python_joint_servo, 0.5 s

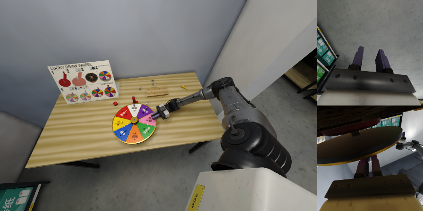R joints 27 68 -73 92 13 47 -144, 420 -320 79, 43 90 -8, -90 43 0, 12. L joints 80 74 -98 131 76 -79 -1, 361 330 187, 0 0 -100, -86 -51 0, 34. Torso joints 420. Base. Head -56 57. Camera 200 -58 737, 31 -46 -83, -83 -56 0
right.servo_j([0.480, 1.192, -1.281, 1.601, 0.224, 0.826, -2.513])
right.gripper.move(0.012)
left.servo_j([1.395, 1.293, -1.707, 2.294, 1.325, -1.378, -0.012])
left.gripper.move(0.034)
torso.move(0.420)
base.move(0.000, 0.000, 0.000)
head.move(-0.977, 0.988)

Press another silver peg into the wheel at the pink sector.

right.servo_j([0.470, 1.174, -1.283, 1.575, 0.219, 0.832, -2.519])
right.gripper.move(0.000)
left.servo_j([1.395, 1.295, -1.707, 2.295, 1.326, -1.379, -0.013])
